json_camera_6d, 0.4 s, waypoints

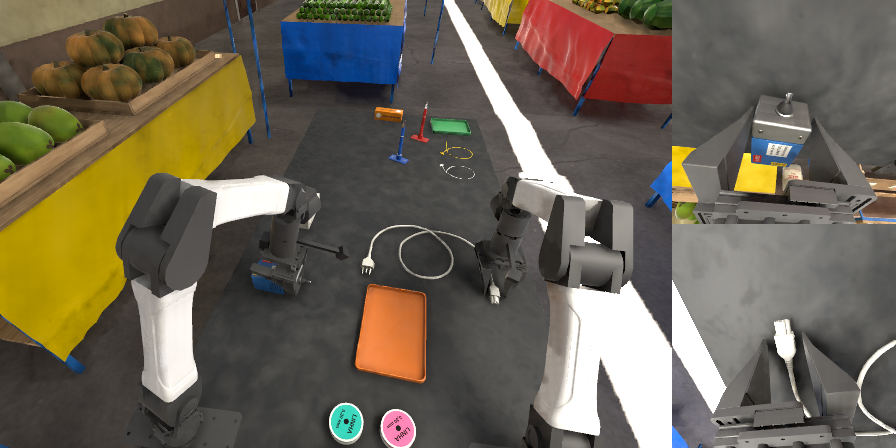R 382 163 762, -5 86 50, -98 -14 14, 46. L -95 129 766, -20 69 69, -21 66 -72, 75. Camera 651, 0 -73 -68
{"right": {"position": [0.382, 0.163, 0.762], "rotation": [-0.188, 0.484, -0.855, -0.981, -0.140, 0.136], "gripper": 0.046}, "left": {"position": [-0.095, 0.129, 0.766], "rotation": [0.955, 0.296, -0.014, -0.214, 0.655, -0.724], "gripper": 0.075}}

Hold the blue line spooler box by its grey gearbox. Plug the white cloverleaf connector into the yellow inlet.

{"right": {"position": [0.382, 0.162, 0.763], "rotation": [-0.187, 0.476, -0.859, -0.981, -0.141, 0.136], "gripper": 0.012}, "left": {"position": [-0.095, 0.128, 0.767], "rotation": [0.954, 0.301, -0.014, -0.216, 0.648, -0.730], "gripper": 0.055}}
